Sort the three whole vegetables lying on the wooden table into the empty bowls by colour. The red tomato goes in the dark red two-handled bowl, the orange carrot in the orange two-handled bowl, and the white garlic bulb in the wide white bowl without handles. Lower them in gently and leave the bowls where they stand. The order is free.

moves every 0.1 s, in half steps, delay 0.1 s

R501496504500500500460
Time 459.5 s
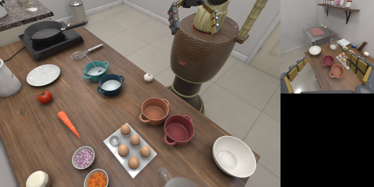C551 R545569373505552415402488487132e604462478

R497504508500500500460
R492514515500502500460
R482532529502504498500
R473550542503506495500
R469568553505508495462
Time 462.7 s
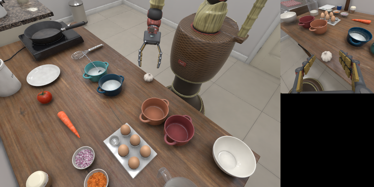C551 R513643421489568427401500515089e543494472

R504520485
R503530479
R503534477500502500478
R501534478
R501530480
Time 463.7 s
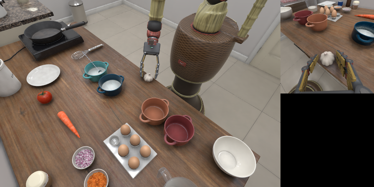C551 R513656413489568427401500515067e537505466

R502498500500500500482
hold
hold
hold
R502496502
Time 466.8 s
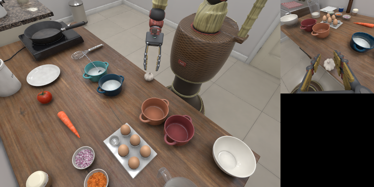C551 R515640412490568427401500514049e547492467

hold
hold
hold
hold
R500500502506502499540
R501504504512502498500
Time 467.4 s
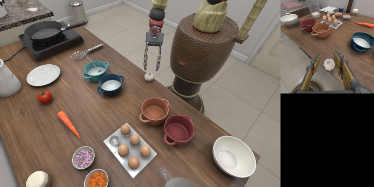C551 R515640412490568427401500514049e548491466

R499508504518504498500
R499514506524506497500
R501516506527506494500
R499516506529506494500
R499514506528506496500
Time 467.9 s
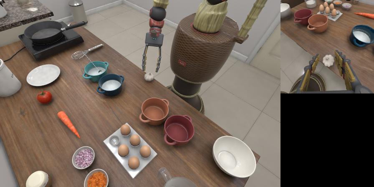C551 R515644414490581443402500518066e551487460

R499514504524506497500
R498520502518506496500
R498530500512504496500
R500534498
R499534496502500500478
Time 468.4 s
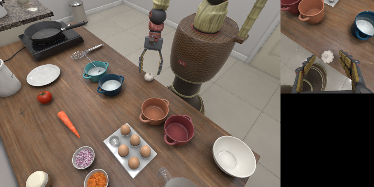C551 R514651414491590458403500522089e548489454

R502524498
R502514498
hold
hold
hold
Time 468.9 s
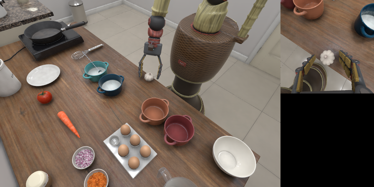C551 R514656413491591459403500522086e547493453

R500498502500500500466
hold
hold
hold
hold
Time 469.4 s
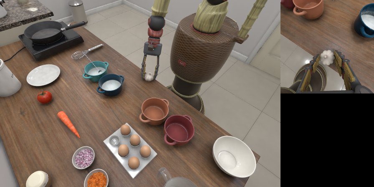C551 R513656413491591459403500522053e547493453

hold
R502498500500500500494
hold
R502498502
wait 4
R502486500
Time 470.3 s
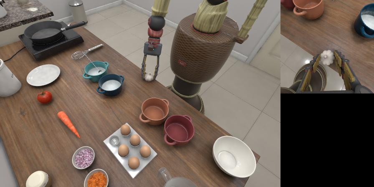C551 R514656413491591459403500522053e547493453

R500474500
R500458498
R501448496500498500500
R505444489500496502500
R506452485500494500500
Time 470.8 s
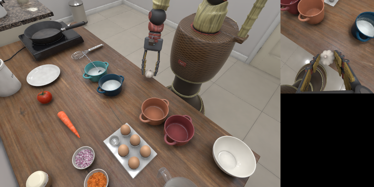C551 R514646412490591459402499521053e552484454

R508466487
R507480491
R503490495500498500500
hold
hold
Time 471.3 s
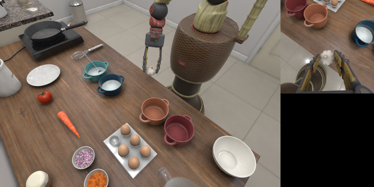C551 R515641409492591459402500519053e553480453

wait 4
R501496504
hold
hold
hold
R507490491498498500500
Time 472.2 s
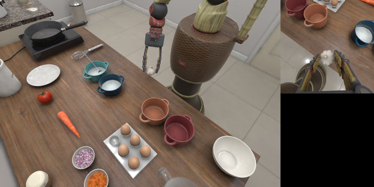C551 R515641410492591459402500519053e553480453

R513478478498496500500
R523468461500492500500
R535464445500488500500
R546466427500484500500
R555474418498482498500
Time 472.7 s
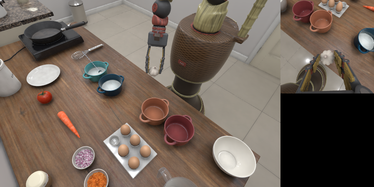C551 R520635400494591458401499512053e560474449

R558482411498480498500
R560488411498480498500
R560490411498478498500
R558492411498478498500
R558494411498476498500
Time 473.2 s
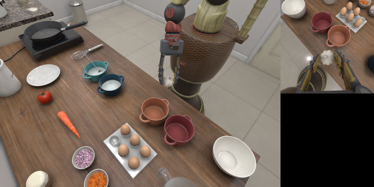C551 R536631376502591458400500493053e566474436

R560494411498476498500
R558492411498476500500
R558492409498476500500
R558492411498476498500
R558492411498476498500
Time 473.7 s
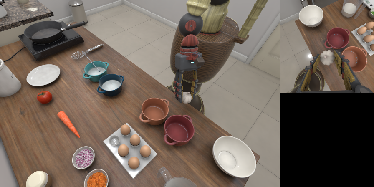C551 R552631351511591460404499472053e571476422

R558492411498478498500
R558492411498478498500
R559492413500478500500
R557492413505480503500
R556494411509480505500
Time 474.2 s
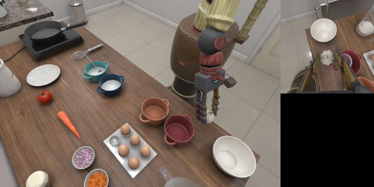C551 R568630327519591464412500453053e577481408

R554496412511482507500
R553502416511484509500
R550504424509486509500
R542510438507490505500
R532514453503492504500
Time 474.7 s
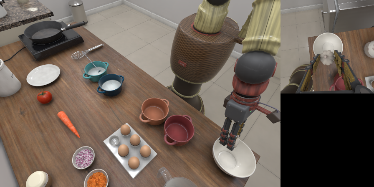C551 R583631304517596478420500440053e586492393

R519514473500494502500
R509510491500498502500
R502504500
hold
hold
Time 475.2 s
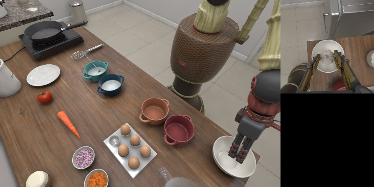C551 R586635298516597480422500437053e587496390

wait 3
R499496504
hold
hold
R501494504
hold
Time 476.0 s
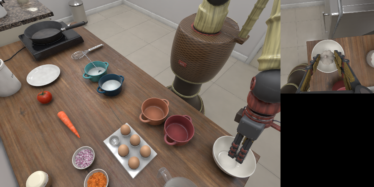C551 R586635298516597480422500437053e587496390

R501498504
R499512504500498500500
R499526504
R500538502
R504544497
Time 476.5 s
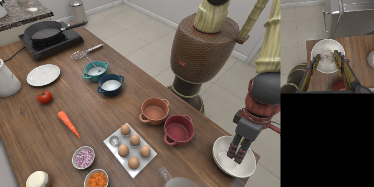C551 R586639298516597480423500436053e587499387

R506544497
R506536497
R504530499
R502526500
R502520502
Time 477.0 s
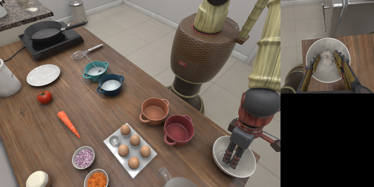C551 R587651297516597480423500437053e587506382

R502512502500500498513
R502502500
R500498502
hold
hold
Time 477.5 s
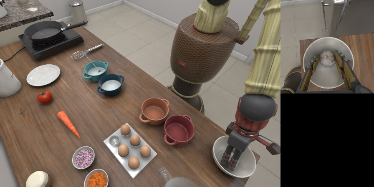C551 R587654297517597480423500437059e587508381

hold
hold
hold
hold
hold
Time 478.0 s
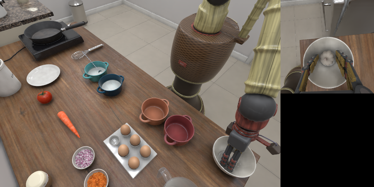C551 R587654297517597480423500437066e587508381

hold
hold
R499486504
R497472506498500502500
R493452511
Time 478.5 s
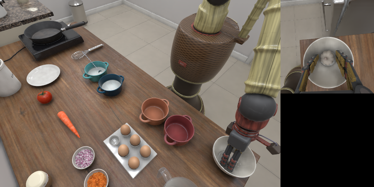C551 R587652297517597480423500437066e587506383

R492436515500500500534
R483420521498502498500
R469414526495504495500
R442430534489510491500
R417456542484514486500
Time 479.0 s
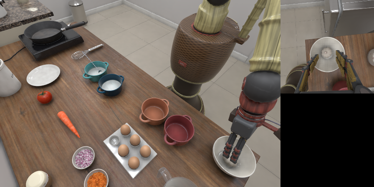C551 R582634301518595476421499438070e583492394

R401478546480516485500
R397488544475518483500
R399494544473520483500
R401496544472520486500e427508530
R403498542472520486500e427514526
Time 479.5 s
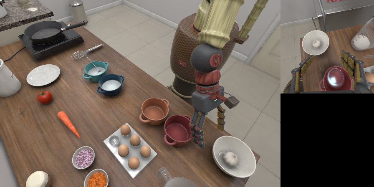C551 R555630312525584453412500453100e565489406

R403498540470522488500e427520526
R401502542470522490500
R399500542473524492500
R397498542475526491500
R397498544475526493500
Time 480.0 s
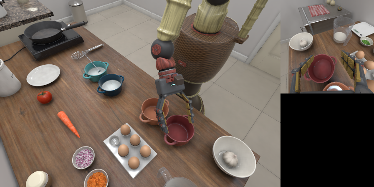C551 R528630323521566428404500472100e547494414

R397500544482526498500
R397500544490528499500
R397500542496528501500
R397500544500528500500
R397500544500528500500
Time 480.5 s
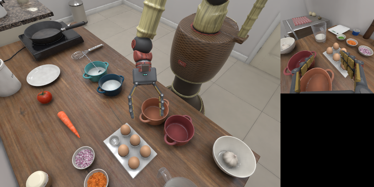C551 R500631334503557418400500497100e535498423

R395500545500528500500
R395502547502528500500
R395500545502528502500
R397500544500528502500
R397500544500528502500
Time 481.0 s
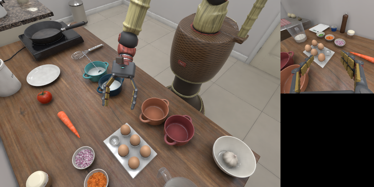C551 R471632346482557420402500521100e527501430

R397500544500528500500
R395498545500528500500
R397500544500528500500
R397498544500528502500
R399500544500526502500
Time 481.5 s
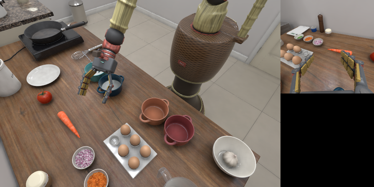C551 R443633357464557426411501545100e520506435

R397498542502526502500
R397498542502524502500
R397498542500524502500
R399502542500522500500
R399500542500522500500
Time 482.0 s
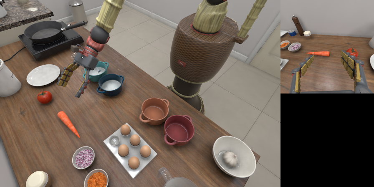C551 R414635369448557436423501563100e512514439

R403504540500520502500
R408508535500518502500
R423514527502514502500
R440514518500510502500
R465514507500508502500
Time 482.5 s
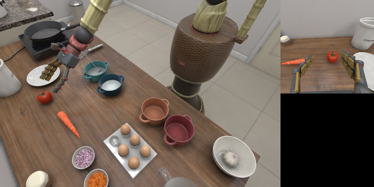C551 R390639379440558445433500574100e503526442

R486510500
R499504496
hold
hold
hold
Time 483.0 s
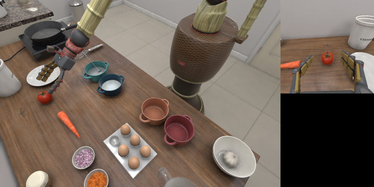C551 R386641379438557446435500576100e502529441

hold
hold
R505496495
R507494495
hold
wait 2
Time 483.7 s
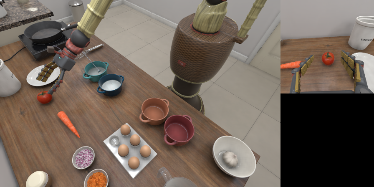C551 R386641378438557446435500576100e503528441

hold
R498512498
R491526493
R486540490500502500500
R484542488500502500478
R486540488
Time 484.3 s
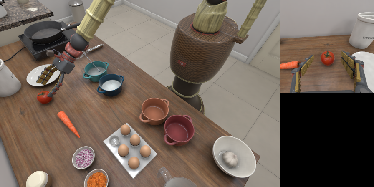C551 R384648377438557447435500576100e500537439

R486534488
R491524491
R497516494
hold
R504498499
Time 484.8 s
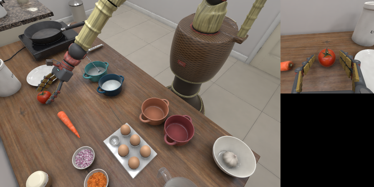C551 R380656374438557447435500576083e498545438

hold
R504496499500500500484
R504496499
hold
hold
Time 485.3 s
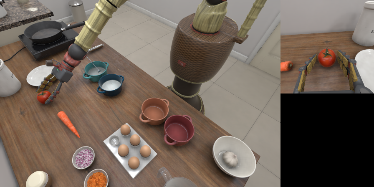C551 R380657374438557447435500576078e498546438

hold
hold
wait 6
R504496501
hold
hold
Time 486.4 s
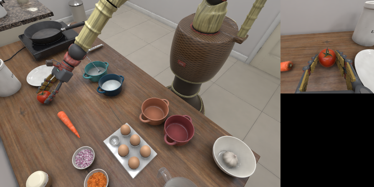C551 R380656374438557447435500576063e498546438

R506486503
R509472505502500502500
R511454505
R516442502500498500500
R520444501502496498500
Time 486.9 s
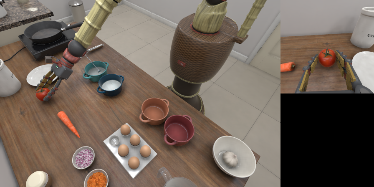C551 R381649375438557447435500576063e500538438

R522450501504496497500
R520464499502496498500
R516476498502496498500
hold
R506494499
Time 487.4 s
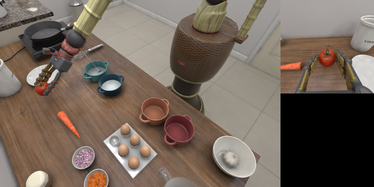C551 R385641375440560446433499574063e502530439

hold
hold
R516484498498498500500
R529474494500496498500
R551462489503494495500
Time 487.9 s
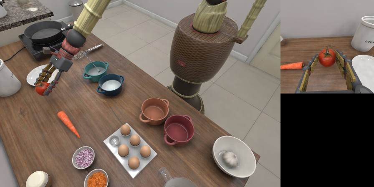C551 R387639374442560445432500573063e503527439

R571458484507490493500
R592462477509486493500
R605472471511484490500
R610484467511482488500
R612490464513480488500
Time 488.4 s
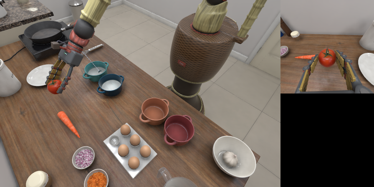C551 R410631368453568444423500564063e513510437

R614496466513480490500
R614494464513478492500
R614496464511478492500
R612494464509478493500
R612496466507476495500
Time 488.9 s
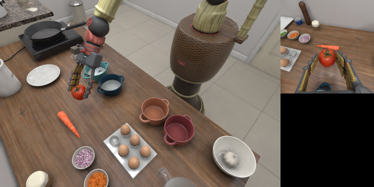C551 R440631359468577445413499549063e524498432

R612496466504476497500
R612496464502478498500
R612496464500478498500
R610494465502476498500
R610496467504476497500
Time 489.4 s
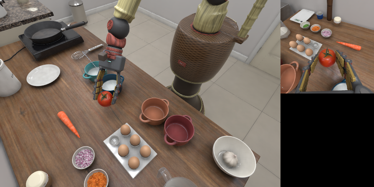C551 R469630350481579441405499530063e535491428

R610496467510478497500
R611496469514478496500
R608494467516478496500
R609494469518480496500
R609494469520480497500
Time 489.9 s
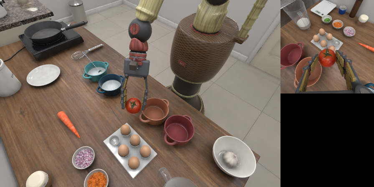C551 R498629341494586449401499511063e548485421

R607496469522480497500
R607498469522482499500
R605498469520484499500
R603502472518484500500
R595506473516486500500
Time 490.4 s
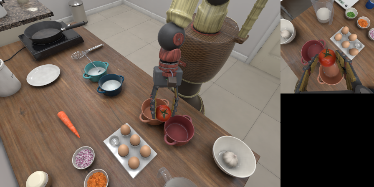C551 R527630332501594467400499494063e562482412

R578510477512490498500
R558514482508492499500
R535516491504494499500
R518514498
R506504501
